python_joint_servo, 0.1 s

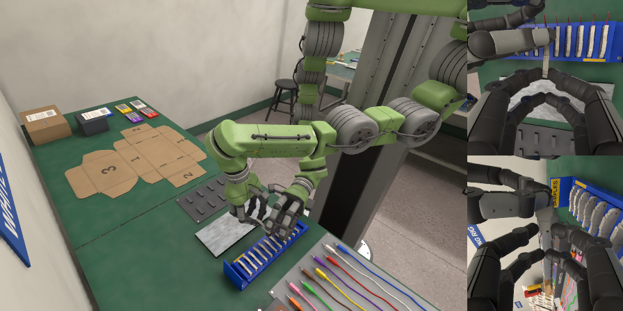R joints -41 -35 49 78 108 35 60, 534 52 97, 95 24 -20, -21 0 -98, 14, tips 19 -15 146, 18 15 147, -18 7 144, -18 -8 144. L joints -28 38 40 20 114 149 -36, 545 -25 97, -21 20 -96, 98 0 -21, 1, tips 18 8 146, 18 -9 146, -18 -5 146, -18 6 145. Torso joints 664. Base. Camera 897 277 636, -55 -60 -59, -75 66 2
right.servo_j([-0.722, -0.605, 0.849, 1.354, 1.888, 0.603, 1.041])
right.gripper.move(0.014)
right.move_thumb(0.019, -0.015, 0.146)
right.move_index(0.018, 0.015, 0.147)
right.move_middle(-0.018, 0.007, 0.144)
right.move_ring(-0.018, -0.008, 0.144)
left.servo_j([-0.486, 0.656, 0.693, 0.353, 1.985, 2.608, -0.630])
left.gripper.move(0.001)
left.move_thumb(0.018, 0.008, 0.146)
left.move_index(0.018, -0.009, 0.146)
left.move_middle(-0.018, -0.005, 0.146)
left.move_ring(-0.018, 0.006, 0.145)
torso.move(0.664)
base.move(0.000, 0.000, 0.000)

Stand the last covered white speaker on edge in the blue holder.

right.servo_j([-0.722, -0.606, 0.850, 1.353, 1.890, 0.604, 1.038])
right.gripper.move(0.020)
right.move_thumb(0.019, -0.019, 0.146)
right.move_index(0.018, 0.019, 0.147)
right.move_middle(-0.018, 0.011, 0.144)
right.move_ring(-0.018, -0.012, 0.144)
left.gripper.move(0.000)
left.move_thumb(0.018, -0.003, 0.141)
left.move_index(0.018, 0.007, 0.139)
left.move_middle(-0.018, 0.008, 0.139)
left.move_ring(-0.018, -0.008, 0.138)
